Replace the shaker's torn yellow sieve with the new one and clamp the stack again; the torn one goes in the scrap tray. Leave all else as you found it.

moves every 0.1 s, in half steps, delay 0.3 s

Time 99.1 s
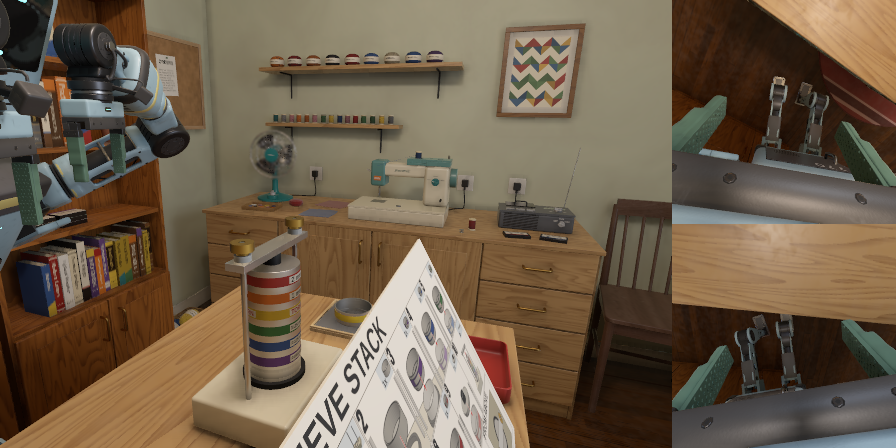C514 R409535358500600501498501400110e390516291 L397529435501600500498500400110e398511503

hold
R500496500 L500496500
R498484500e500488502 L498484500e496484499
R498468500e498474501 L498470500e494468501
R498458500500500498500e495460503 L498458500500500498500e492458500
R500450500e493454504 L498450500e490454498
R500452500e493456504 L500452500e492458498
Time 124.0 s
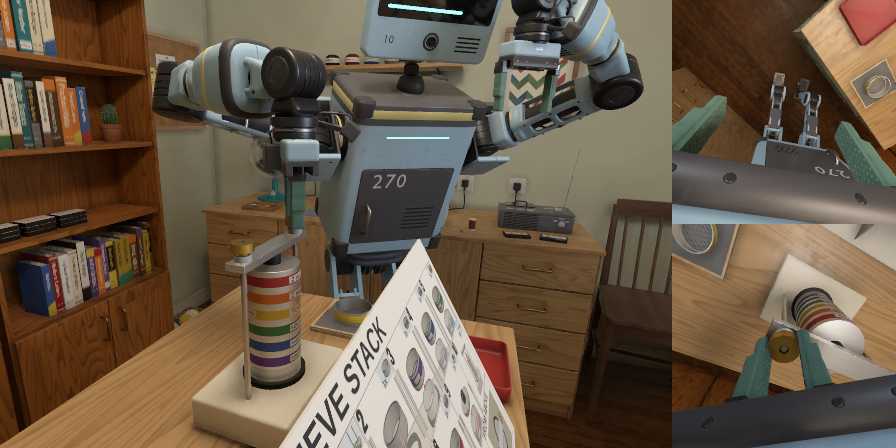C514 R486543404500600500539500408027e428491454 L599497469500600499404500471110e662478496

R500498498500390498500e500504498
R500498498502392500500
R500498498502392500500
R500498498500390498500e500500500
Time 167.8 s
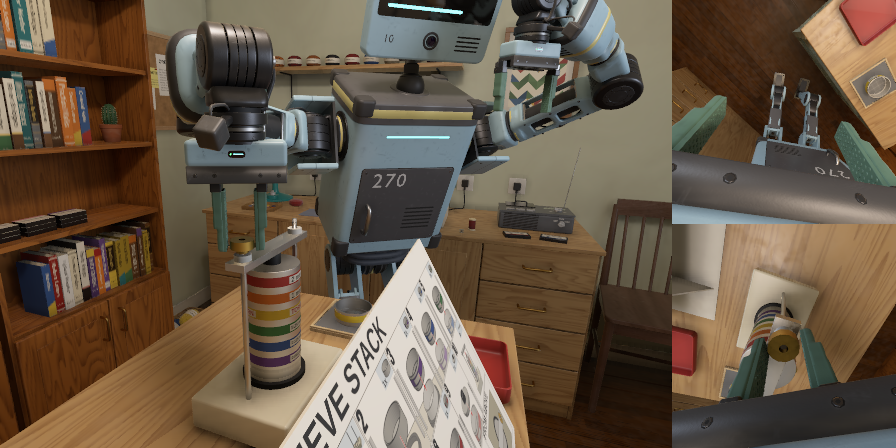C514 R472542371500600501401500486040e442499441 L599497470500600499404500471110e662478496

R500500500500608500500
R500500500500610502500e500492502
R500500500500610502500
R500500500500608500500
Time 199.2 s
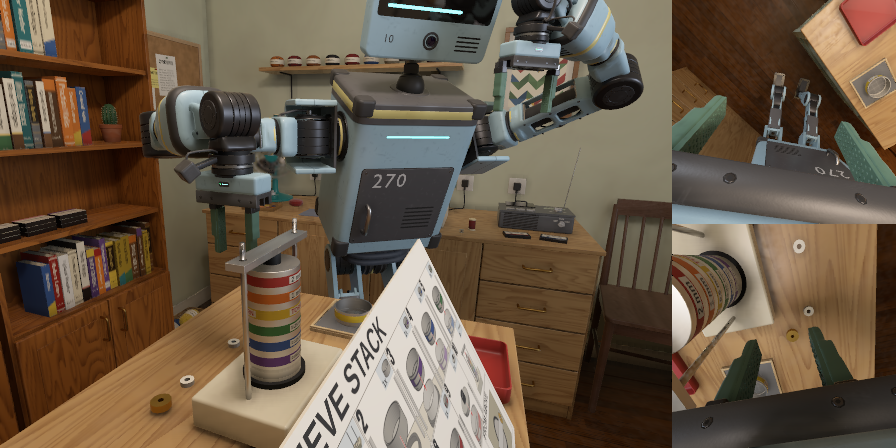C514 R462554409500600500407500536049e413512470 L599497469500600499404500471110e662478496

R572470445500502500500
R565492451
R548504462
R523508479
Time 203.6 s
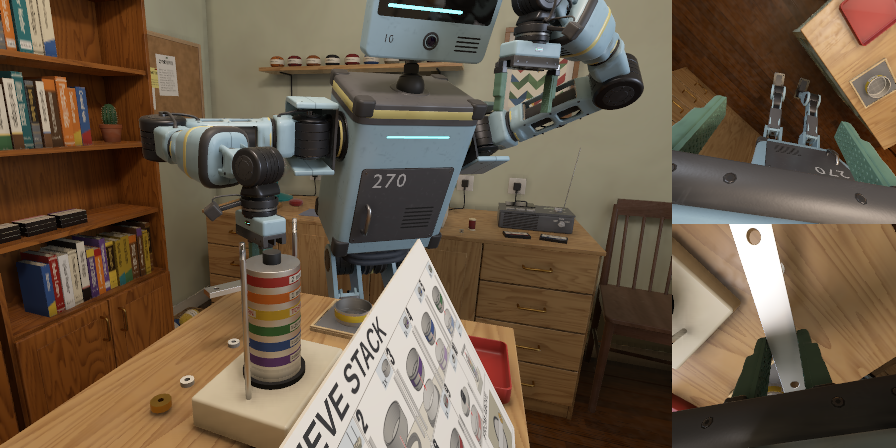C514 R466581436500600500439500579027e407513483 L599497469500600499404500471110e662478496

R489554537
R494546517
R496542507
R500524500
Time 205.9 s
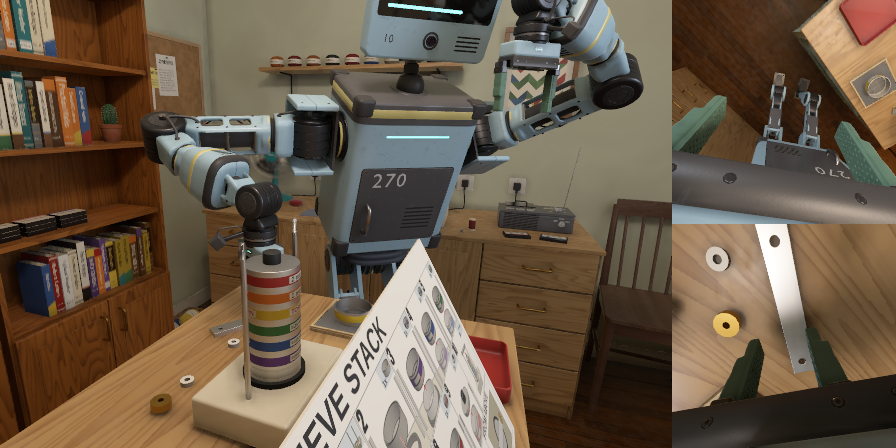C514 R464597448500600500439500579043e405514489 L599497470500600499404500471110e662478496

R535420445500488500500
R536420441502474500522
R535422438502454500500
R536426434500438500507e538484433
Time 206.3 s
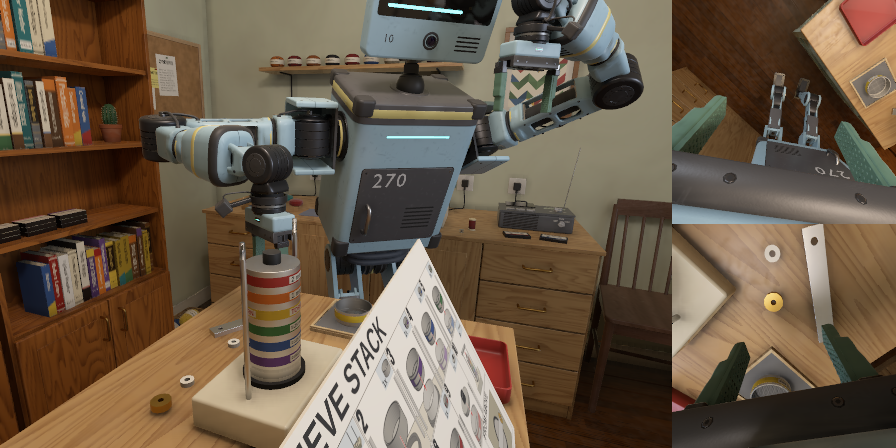C514 R472575436500600500437500578077e407513481 L599497469500600499404500471110e662478496

R533430430500444500500e542478436
R528434424500460500500
R515446417500480500500
R500458410
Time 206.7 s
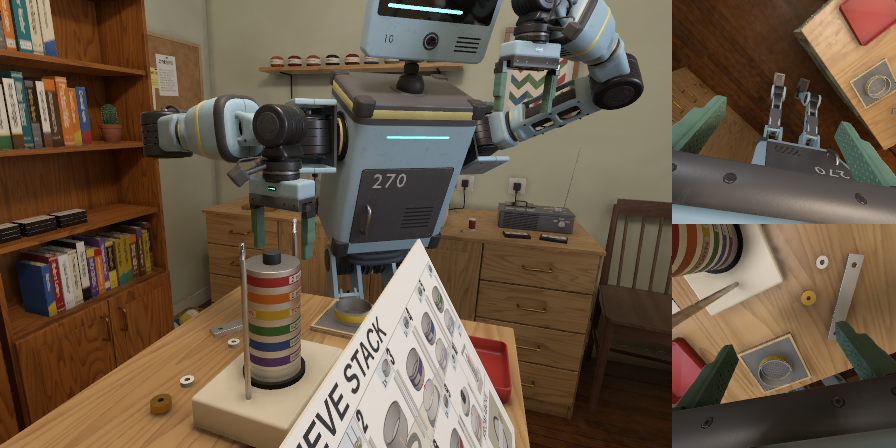C514 R479560424500600500416500555099e414511467 L599497469500600499404500471110e662478496

R488474403
R479494403498500500500
R483512422
R494522445
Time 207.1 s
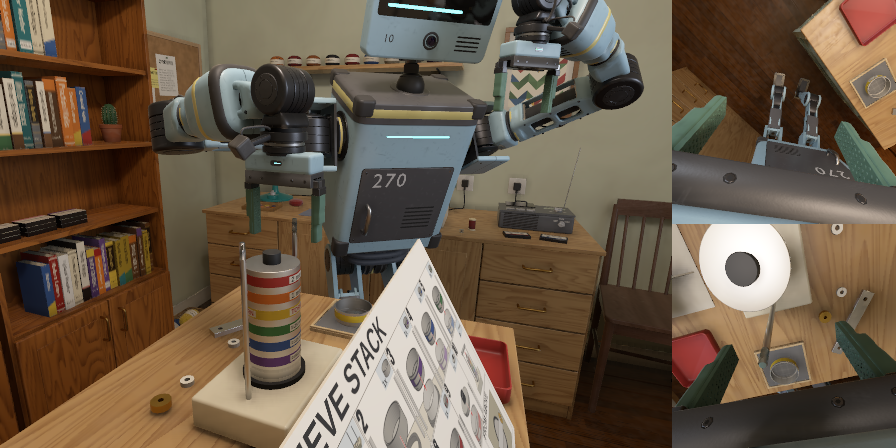C514 R482547403500600501407500538099e424508454 L599497469500600499404500471110e662478496

R499518471
hold
hold
hold
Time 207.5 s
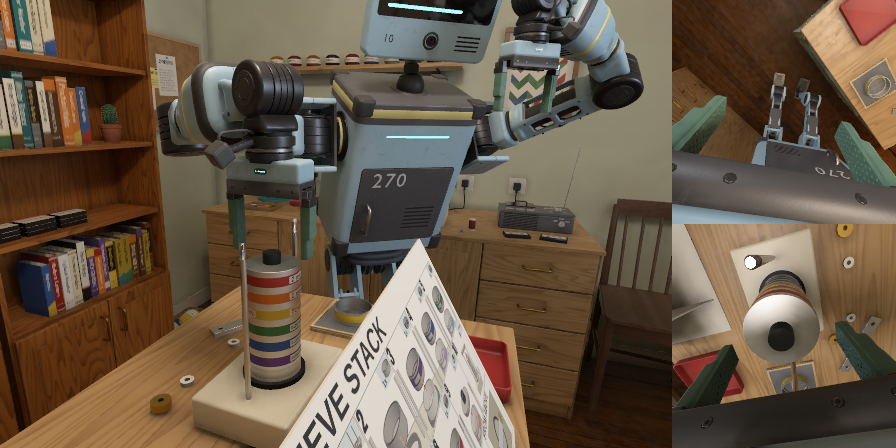C514 R479549388500600501407500538099e431508447 L599497469500600499404500471110e662478496

R500522500
R500542498e498506501
R500554500
R500552500
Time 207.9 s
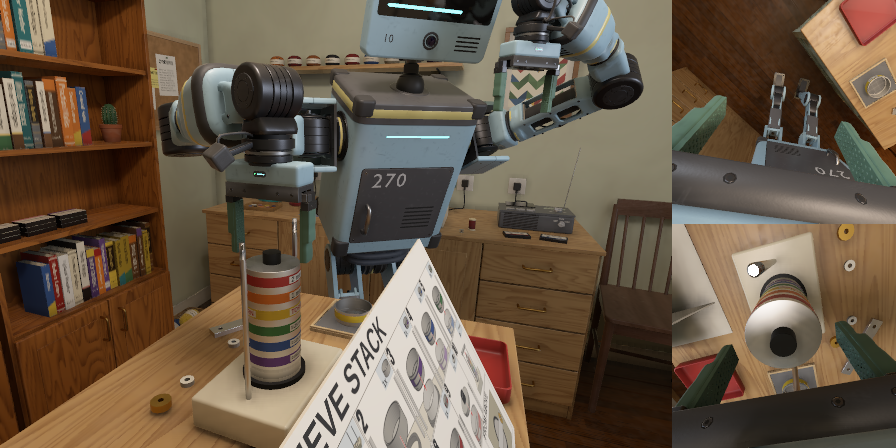C514 R479550387500600500407500538099e432508447 L599497470500600499404500471110e662478496

R498542500
R498526500
R500512500
hold
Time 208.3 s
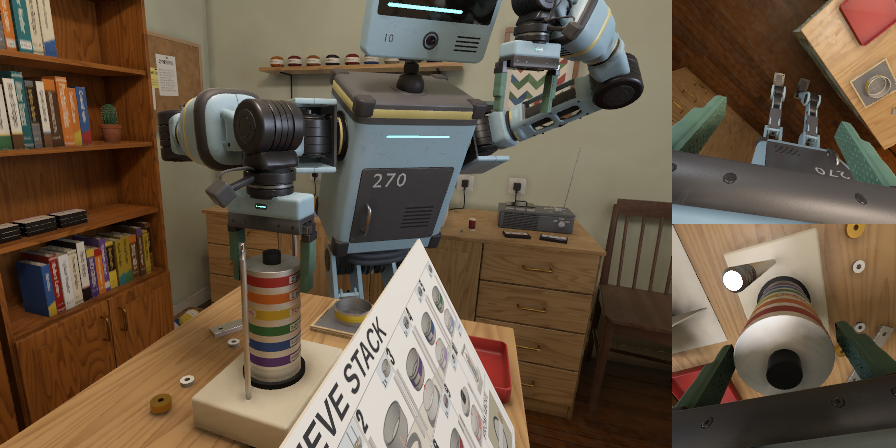C514 R479561387500600500407500538099e431511448 L599497469500600499404500471110e662478496

hold
R500500500500500500469
hold
hold
hold
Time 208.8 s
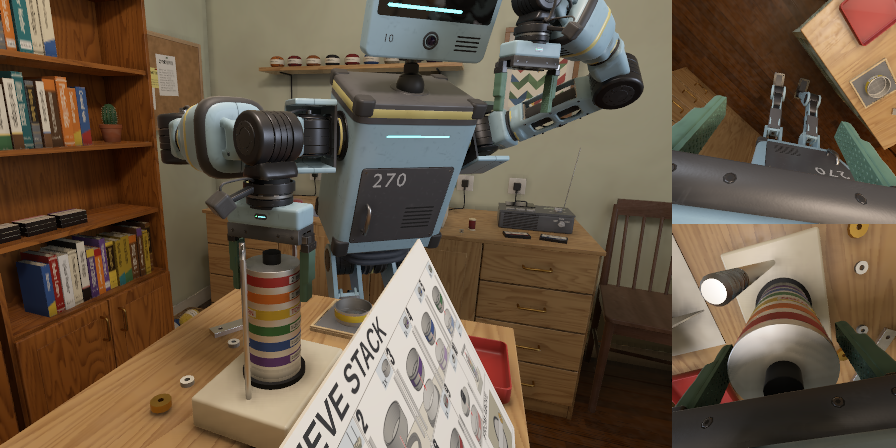C514 R479564387500600500407500538099e431512448 L599497469500600499404500471110e662478496

hold
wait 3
R500482500
R498464501
R486462509
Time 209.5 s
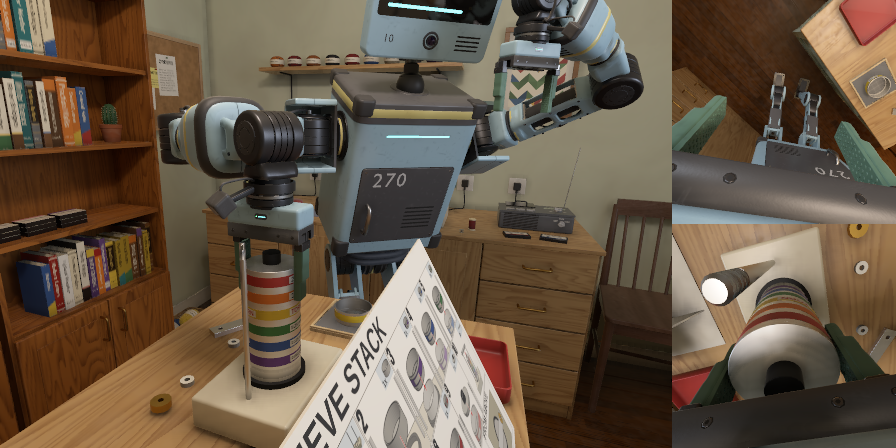C514 R479564387500600500407500538080e431512448 L599497469500600499404500471110e662478496

R469470519
R445478533
R426484544
R418500551
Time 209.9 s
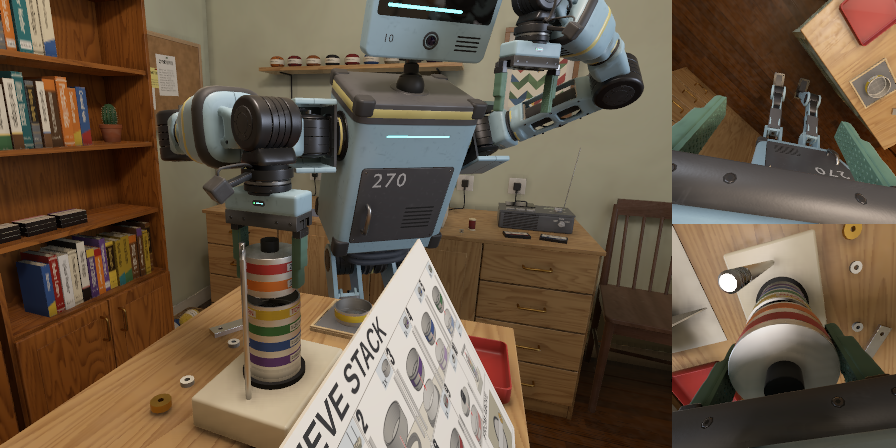C514 R478559388500600500407500538080e430510449 L599497469500600499404500471110e662478496

R421518549
R430540543
R440558539
R447574533
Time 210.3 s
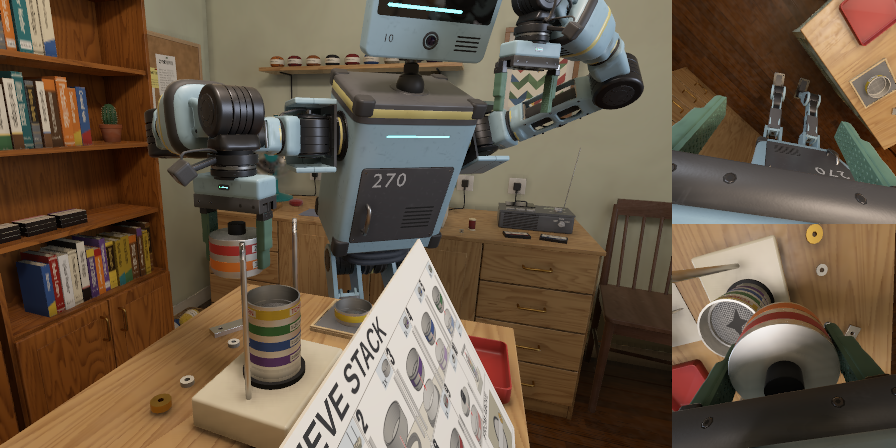C514 R463556397500600499408500538080e419510460 L599497469500600499404500471110e662478496

R454582528
R457582525
R457582525
R451578526
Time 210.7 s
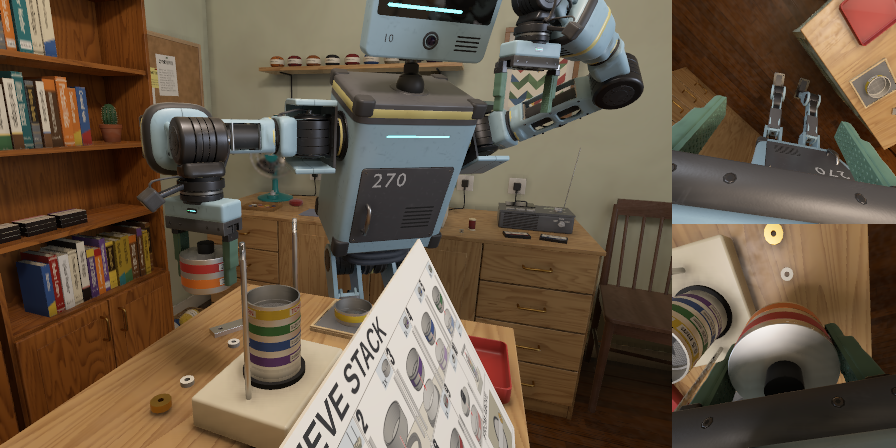C514 R449568405500600500407500538080e411513473 L599497469500600499404500471110e662478496

R447574527
R454570522
R468568515
R484558509
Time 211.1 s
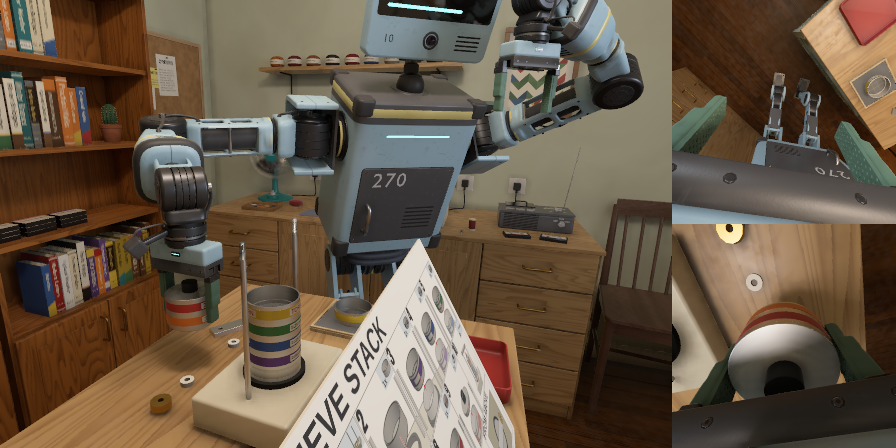C514 R441585410500600500407500538080e408514480 L599497469500600499404500471110e662478496

R495544503
R500522500
hold
hold
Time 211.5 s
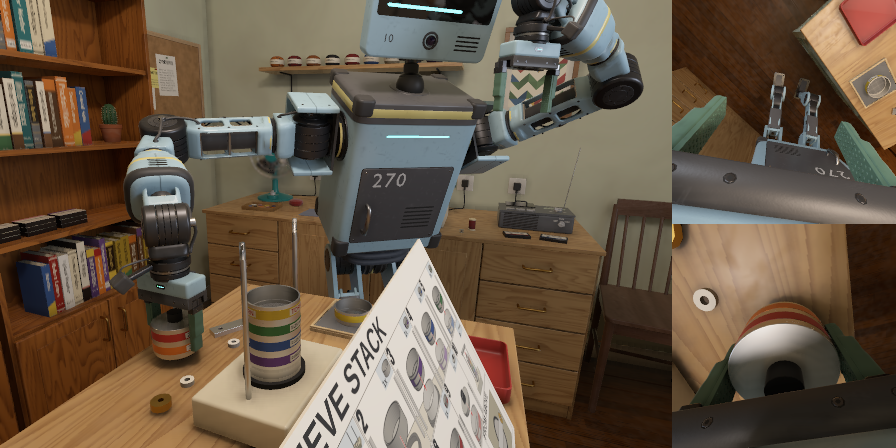C514 R431602415500600500407500538080e407515481 L599497469500600499404500471110e662478496

hold
R500502500
R500504500
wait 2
R500502500
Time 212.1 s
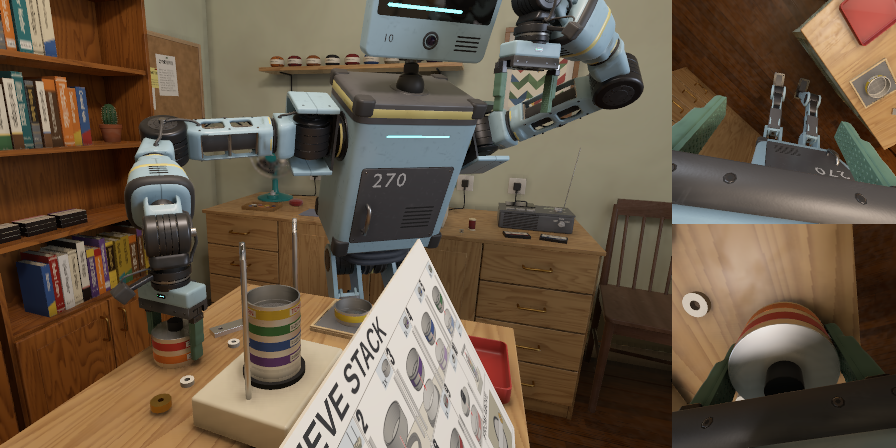C514 R431605415500600500407500538080e408516480 L599497469500600499404500471110e662478496

R500502500500500500514
R500502500500500500511
hold
hold
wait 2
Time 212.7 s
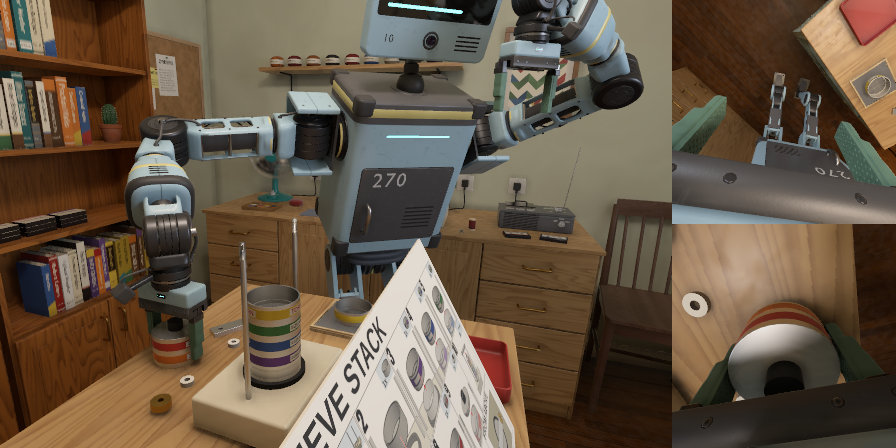C514 R431605415500600500407500538080e408516480 L599497469500600499404500471110e662478496

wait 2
R500480500
R500460500
R500448500
R502444500
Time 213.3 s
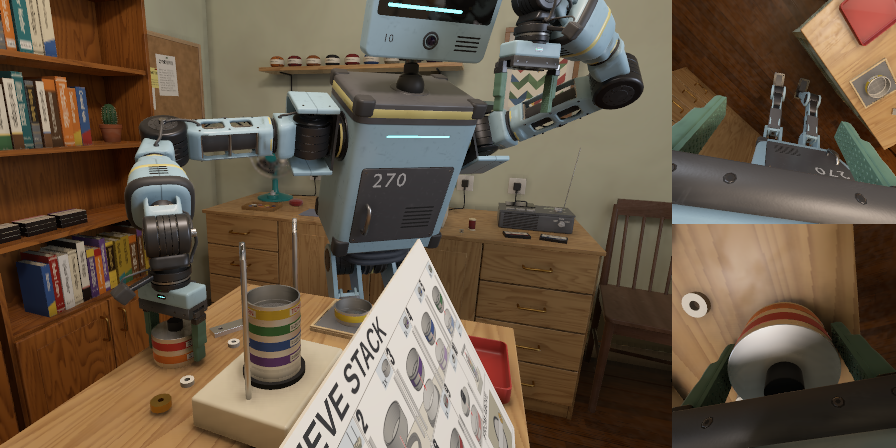C514 R431605415500600500407500538091e408516480 L599497469500600499404500471110e662478496

R512436491
R527428482500500500505
R538420476
R549412472
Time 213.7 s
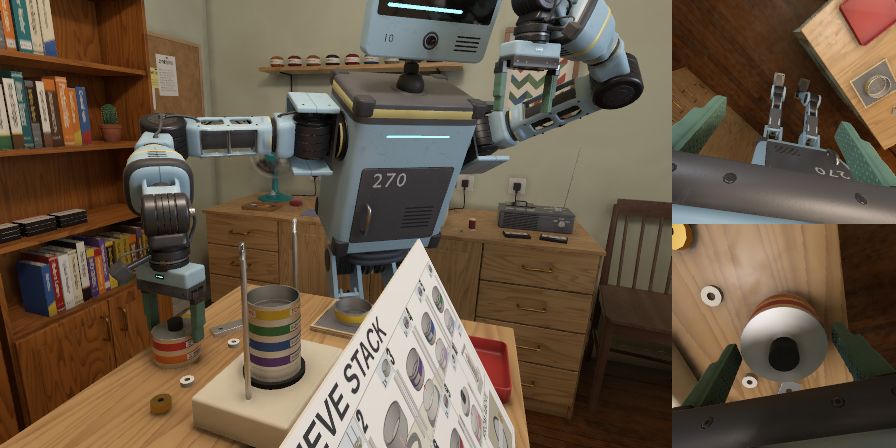C514 R431595415500600500407500538091e406514483 L599497469500600499404500471110e662478496

R558412470502510500500
R564418474502522500503
R571426477500536500500
R577434477500546500500
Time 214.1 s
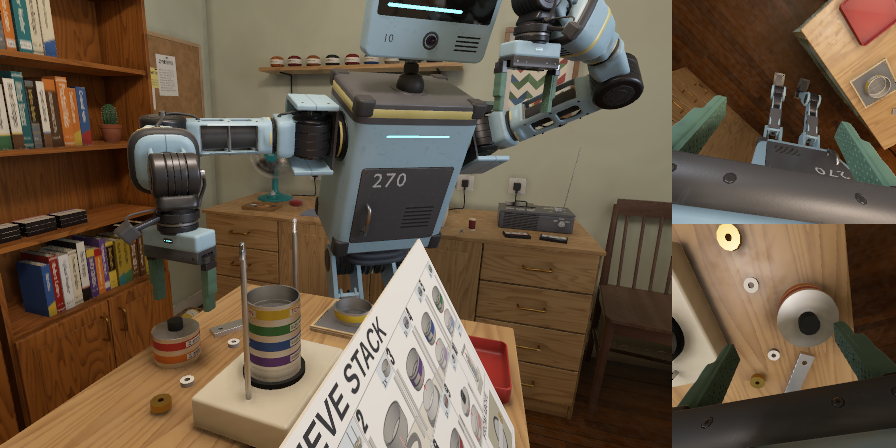C514 R440577410500600499408500538096e408513480 L599497469500600499404500471110e662478496

R584450464500538500500e540494433
R587468450500520500500e552492424
R584488437500508500500
R579506434
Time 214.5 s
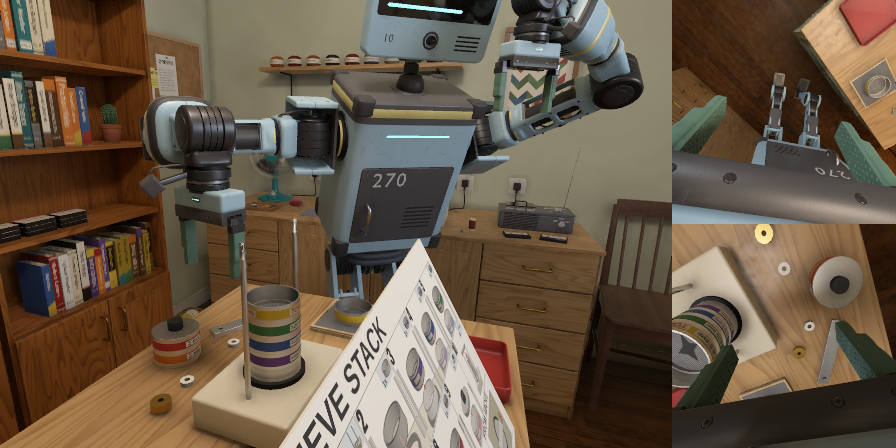C514 R455560404500600500420500560099e413513469 L599497469500600499404500471110e662478496

R561522448
R541530466
R518522484
hold
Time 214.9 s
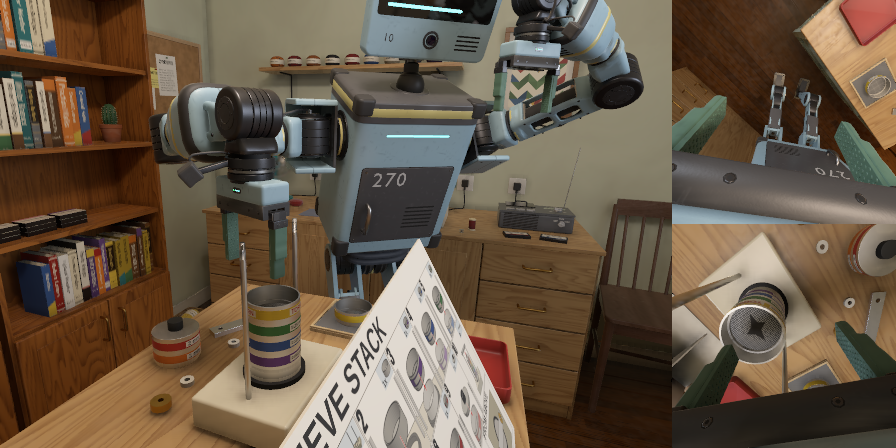C514 R474557392500600500427499568099e426513452 L599497469500600499404500471110e662478496

R500500500
hold
R500502500
R500514500
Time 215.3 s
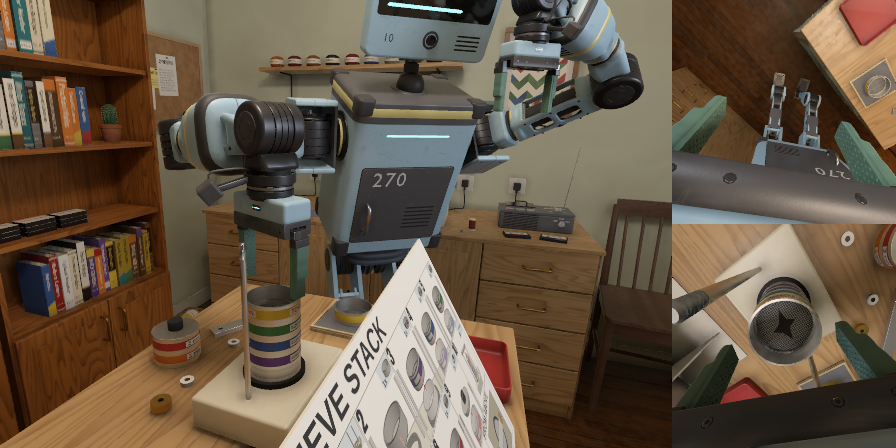C514 R479561387500600500426500568099e431514447 L599497469500600499404500471110e662478496

R500526502
R500526502
R500522502
R500518500
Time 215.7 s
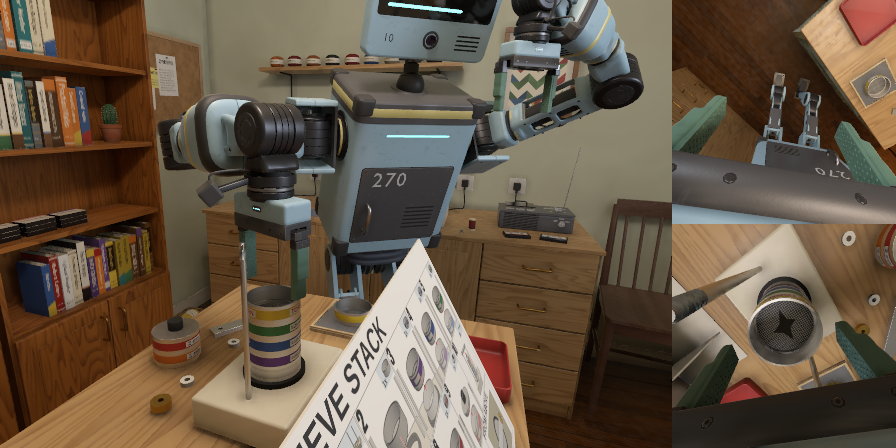C514 R479562387500600500426500568099e431515447 L599497469500600499404500471110e662478496

R500518500
hold
R500504500
R500500500
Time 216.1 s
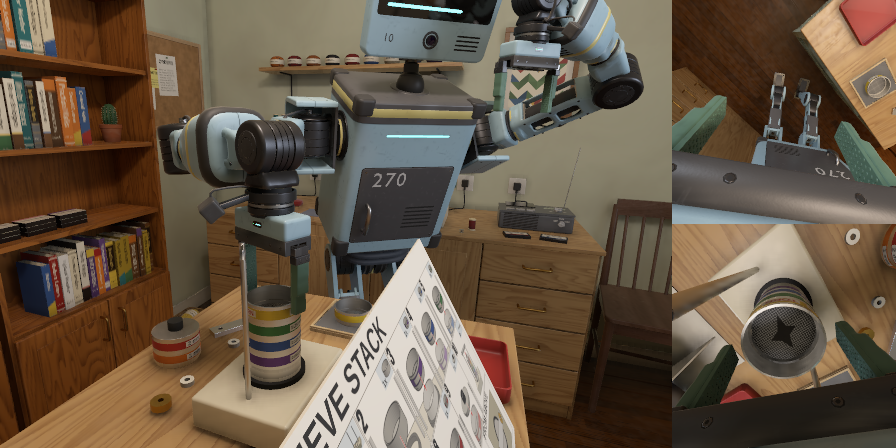C514 R479567387500600500426500568099e431516448 L599497469500600499404500471110e662478496

R500500500500500500469
hold
hold
hold
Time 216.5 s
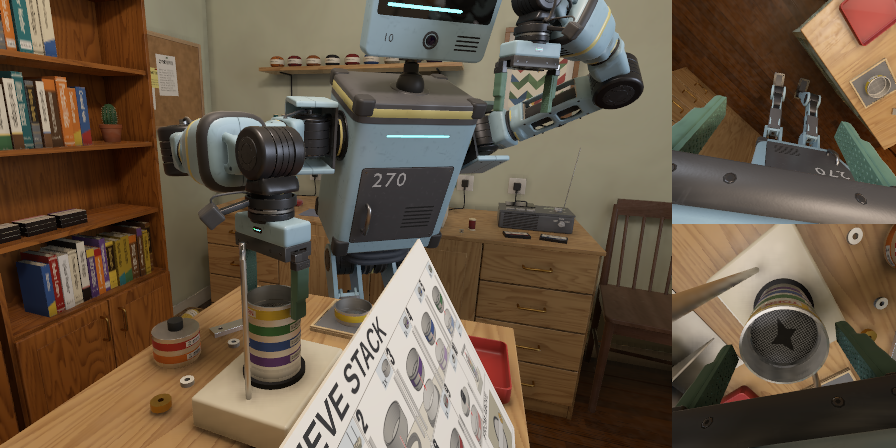C514 R479569387500600500426500568099e431517448 L599497469500600499404500471110e662478496

hold
hold
R500480500
R502458500
R515436495
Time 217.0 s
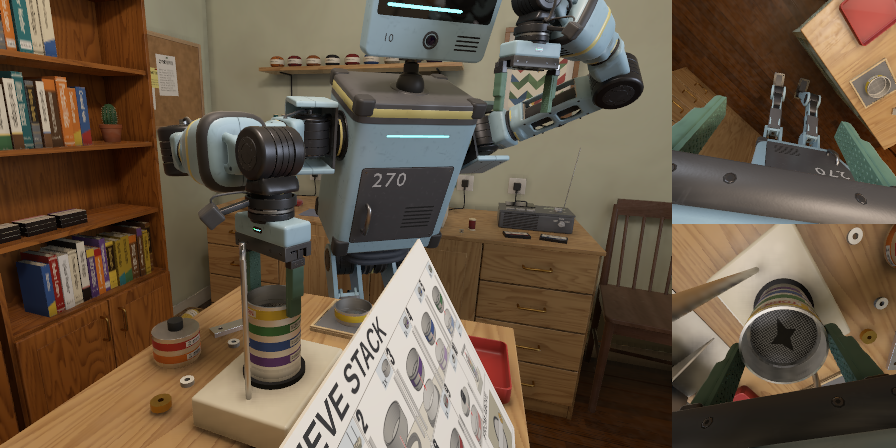C514 R479569387500600500426500568079e431517448 L599497469500600499404500471110e662478496

R530420493
R547412492e535464473
R558412497e542460471
R568416508e546462472
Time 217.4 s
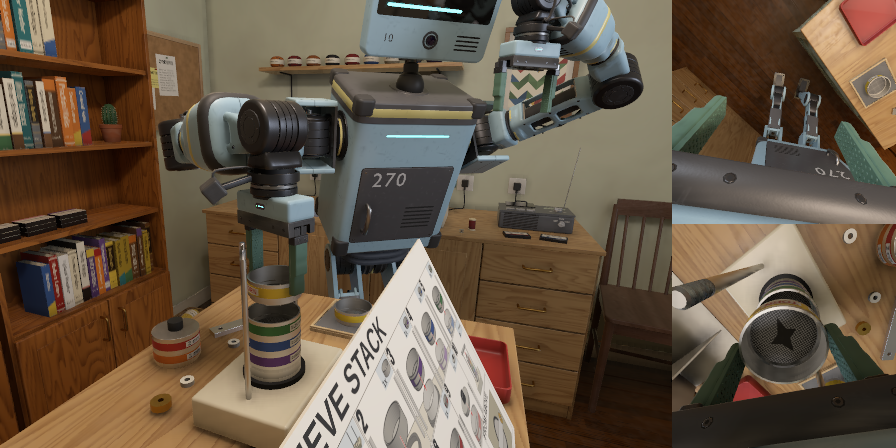C514 R481558387500600500426500568079e432515447 L599497469500600499404500471110e662478496

R576424520e542454479
R582436529e540440485
R586450538e540450487
R592468548e540458489
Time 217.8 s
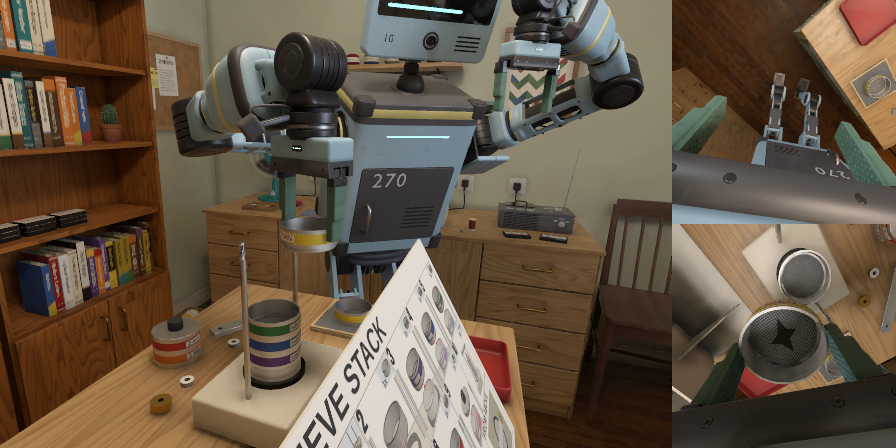C514 R495539387500600500426500568079e441507440 L599497469500600499404500471110e662478496

R593488552e540470489
R591512552500498498500e545486484
R588536547
R582556535
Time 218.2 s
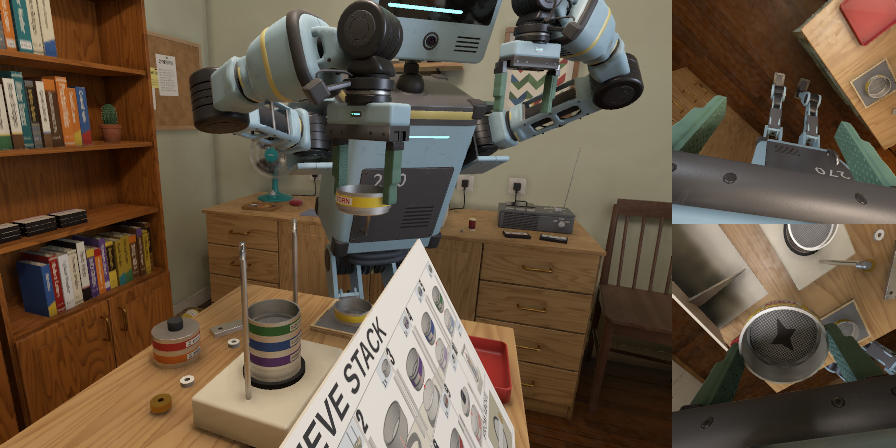C514 R512530395499600500426500568079e450495437 L599497469500600499404500471110e662478496

R574570525
R567584513
R560590506
R556592499
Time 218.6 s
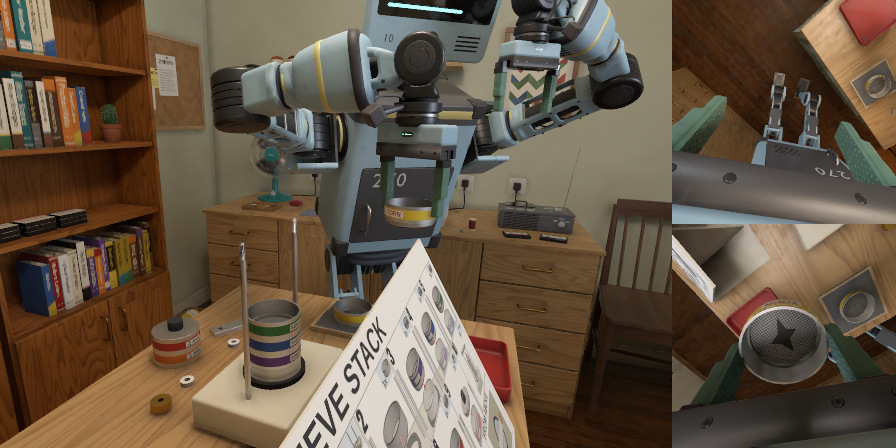C514 R533539406500600500426500567079e460495433 L599497469500600499404500471110e662478496

R551596493
R545600492
R541602491
R537602492
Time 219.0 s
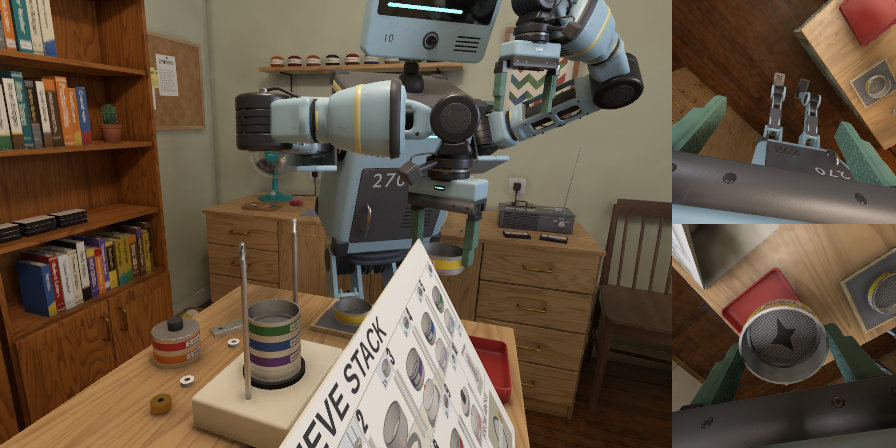C514 R546559407500600501426500567079e471504429 L599497469500600499404500471110e662478496

R534598496
R527582498
R520560501
R510532500
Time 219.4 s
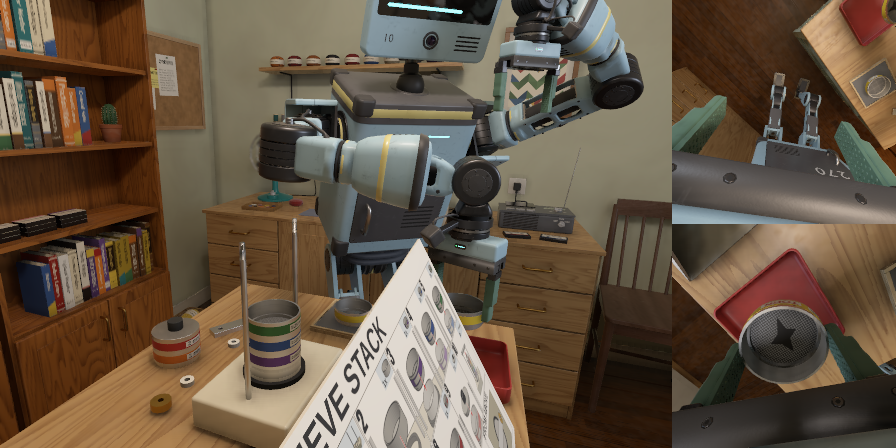C514 R555582406500600501426500567079e481516428 L599497469500600499404500471110e662478496

hold
hold
hold
R497512505
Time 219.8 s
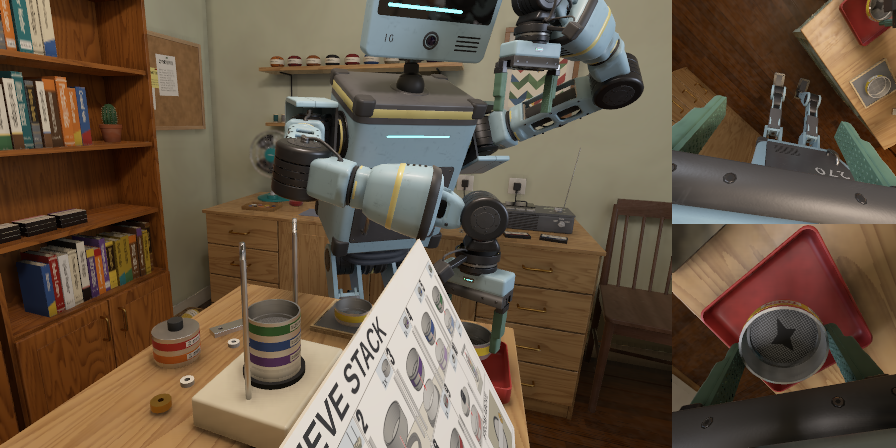C514 R559593406500600500426500567079e486523428 L599497469500600499404500471110e662478496

R496526509
R496536507
R498538501
R500534500
R500526500
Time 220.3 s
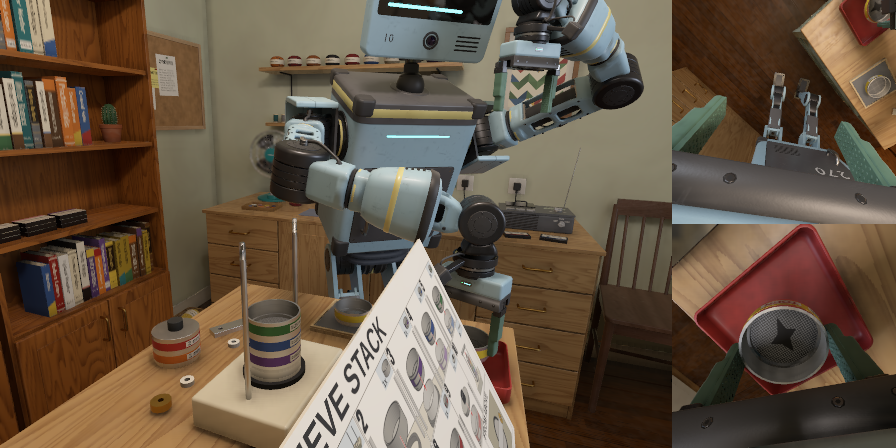C514 R558595407500600500426500567079e486525429 L599497469500600499404500471110e662478496

R500512500
hold
hold
R500500500
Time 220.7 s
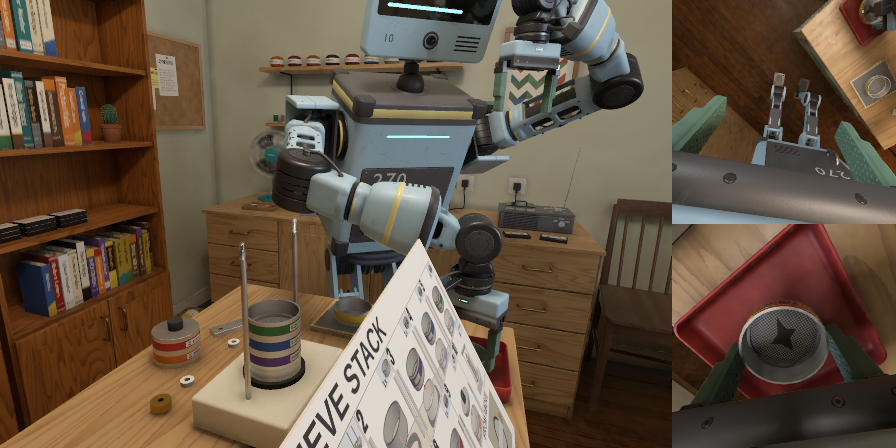C514 R558603407500600500426500567079e486528429 L599497469500600499404500471110e662478496

R500500500500500500514
R500500500500500500510
hold
hold
hold
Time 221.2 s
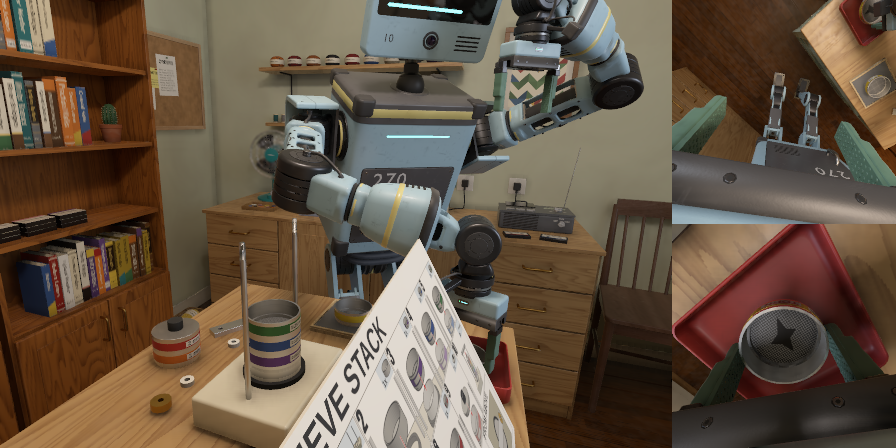C514 R558603407500600500426500567086e486528429 L599497469500600499404500471110e662478496

hold
R500478500
R498458501
R486462509
R472480522
R453484536
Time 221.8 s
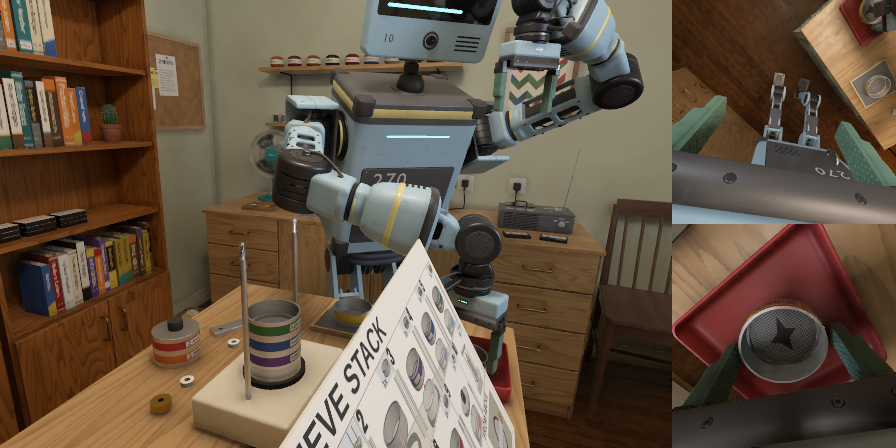C514 R558602407500600500426500567089e486528429 L599497469500600499404500471110e662478496

R435480549500500502505
R427480557
R428484561500500500504
R431490566e426486518
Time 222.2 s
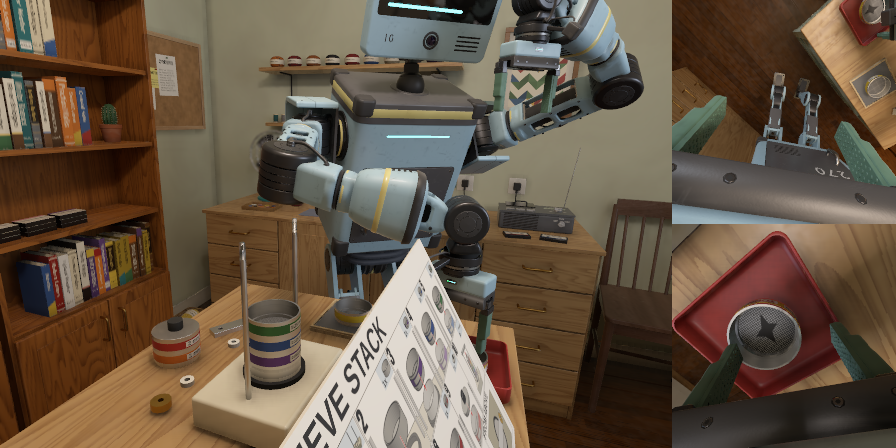C514 R554596411501600500426500567089e478524429 L599497469500600499404500471110e662478496

R433496569e432488519
R437498570
R436502571
R437504570
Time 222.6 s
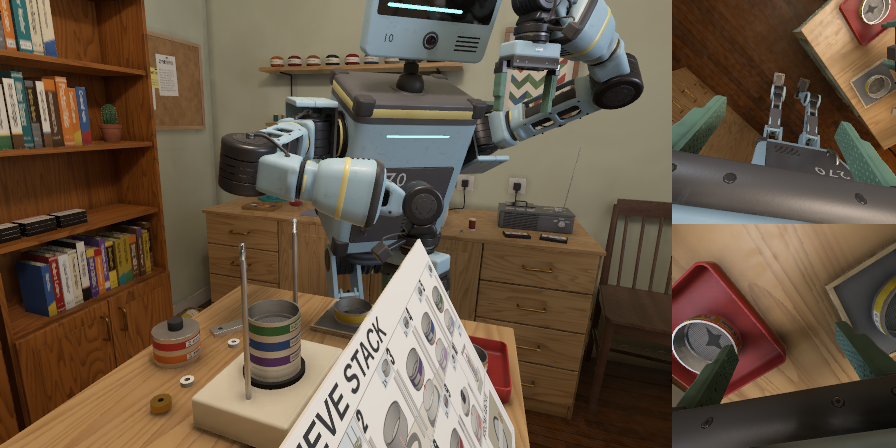C514 R536592425500600499426501567098e461521432 L599497469500600499404500471110e662478496

R437510568502502500504
R449512552
R463514537500500502497
R481510518
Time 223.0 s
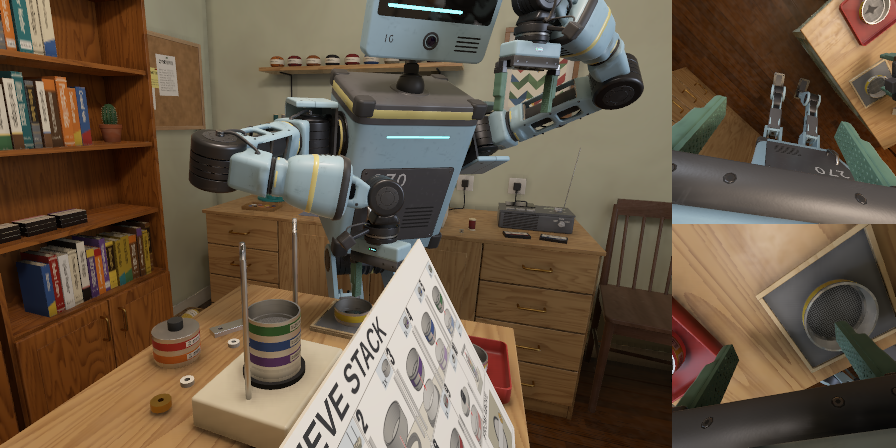C514 R522592441501600500426501567098e446521438 L599497469500600499404500471110e662478496

hold
hold
hold
hold
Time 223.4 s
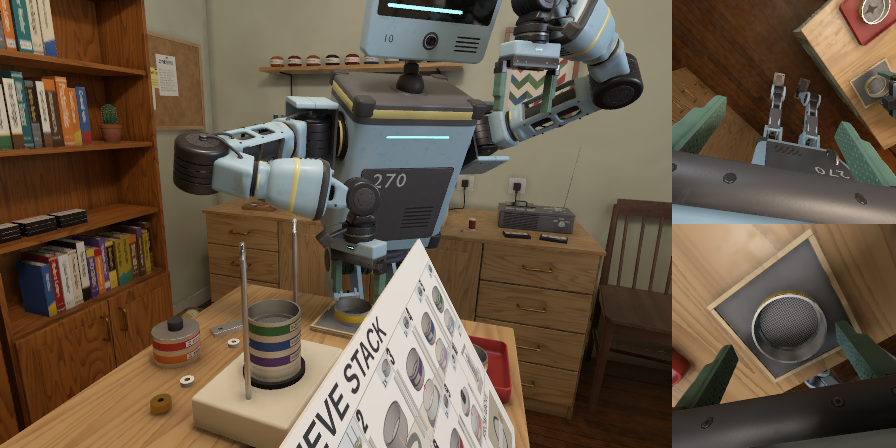C514 R514594449500600499426501567099e439523443 L599497469500600499404500471110e662478496

hold
R498514501
R493528504
R493528504e497506503
R498520501
